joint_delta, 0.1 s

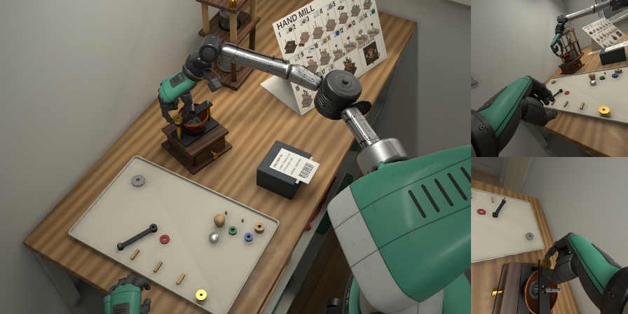R joints 116 58 -90 62 109 -70 -28, 647 -388 1017, 1 0 -100, 85 53 1, 9, tips 11 28 125, 19 62 126, 6 43 70, -9 40 63, -22 39 56. L joints 65 47 -43 94 114 -57 -36, 564 85 968, 1 -55 -83, -41 76 -51, 16, tips 15 -32 124, 21 -62 125, 4 -62 125, -13 -63 122, -28 -65 109. Torso joints 180. Base. Camera 256 473 2004, 16 -61 -78, -97 -25 -1

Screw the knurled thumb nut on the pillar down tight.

R500502500504499500502491t509514496i498488496m500500500r500500499l500500500 L500501500501500500500501t500500500i500500500m500499500r500499500l500501500 B500500500
